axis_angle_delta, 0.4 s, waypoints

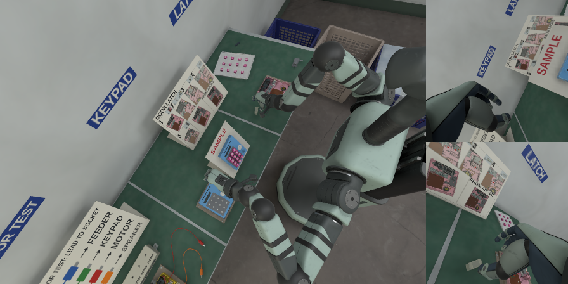R 511 -114 107, 24 5 -97, 82 -54 18, 34, tips 13 7 104, 13 71 106, 5 36 62, -9 34 55. L 492 353 284, 49 15 -86, -86 20 -46, 11, tips 13 -23 104, 12 -56 105, 5 -36 62, -8 -34 55. Base. Camera 269 425 1093, 33 -24 -91, -86 -48 -19

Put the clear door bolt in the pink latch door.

right position: 0.0 0.1 -4.2; rotation: 0.05 0.36 -0.93 27.4; gripper: 3.4; thumb: 0.1 0.0 0.0; index: 0.0 0.0 -0.1; middle: 0.0 0.0 0.0; ring: 0.0 0.0 0.0
left position: 0.1 0.0 0.0; rotation: 0.77 0.63 0.00 0.1; gripper: 1.1; thumb: 0.0 0.0 0.0; index: 0.0 0.0 0.0; middle: 0.0 0.0 0.0; ring: 0.0 0.0 0.0
base: 0.0 0.0 0.0
